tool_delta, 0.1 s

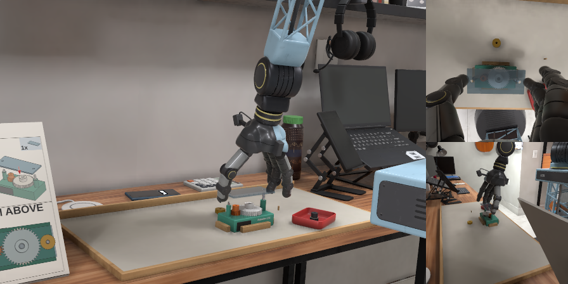R 100 316 1269, -15 95 26, 82 -3 57, 118, tips 0 -73 176, 30 95 176, 0 69 179, -30 94 176. Base. Camera 422, 1 16 99, 100 -5 0

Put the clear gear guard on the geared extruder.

R500499502499499500485t500518502i500500500m500474500r500500500 B500500500
